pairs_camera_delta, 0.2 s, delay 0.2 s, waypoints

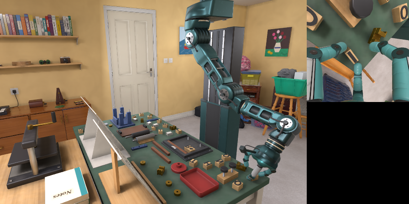R 413 291 781, -12 76 64, 67 -42 62, 52, tips 0 -34 152, 30 17 152, -30 17 152. Base. Camera 526, -3 -97 -26

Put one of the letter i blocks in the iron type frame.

position x=+1 y=+0 z=-1 rotation rx=-0.5 ry=-0.6 rz=+0.2 grip=-8 thumb thumb_x=+0 thumb_y=+4 thumb_z=+0 index index_x=-4 index_y=-2 index_z=+0 middle middle_x=+4 middle_y=-2 middle_z=+0 | base forward=+0 left=+0 turn_left=+0.0
